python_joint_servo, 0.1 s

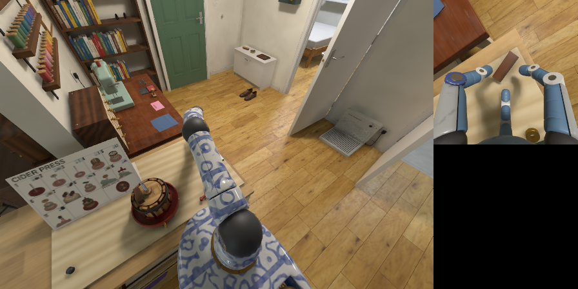R joints 7 74 -24 53 37 37 115, 737 -214 77, 36 -11 -93, -83 -50 -26, 54, tips 0 -35 147, 30 17 147, -30 17 146. Torso joints 595. Base. Camera 5 108 856, 55 -36 -75, -55 -83 0
arm.servo_j([0.126, 1.293, -0.426, 0.926, 0.639, 0.640, 2.003])
arm.gripper.move(0.054)
arm.move_thumb(0.000, -0.035, 0.147)
arm.move_index(0.030, 0.017, 0.147)
arm.move_middle(-0.030, 0.017, 0.146)
torso.move(0.595)
base.move(0.000, 0.000, 0.000)

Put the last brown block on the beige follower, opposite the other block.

arm.servo_j([0.138, 1.358, -0.448, 0.838, 0.649, 0.666, 2.087])
arm.move_thumb(0.000, -0.035, 0.146)
arm.move_index(0.030, 0.017, 0.146)
